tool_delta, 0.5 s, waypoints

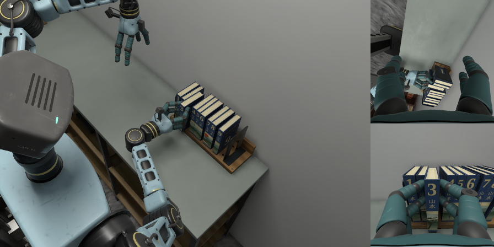R 47 809 708, 74 0 68, 68 -1 -74, 20, tips 19 -18 130, 19 18 130, -19 18 130, -19 -18 130. L -138 629 817, 0 100 0, 44 0 90, 112, tips 19 66 131, 19 -66 131, -19 -66 131, -19 66 131. Base. Camera 1748, 5 78 62, 100 -7 0

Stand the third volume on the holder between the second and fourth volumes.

R498498501500500500486t500503499i500495498m500495498r500505498 L500500500t500500500i500500500m500500500r500499500 B500500500
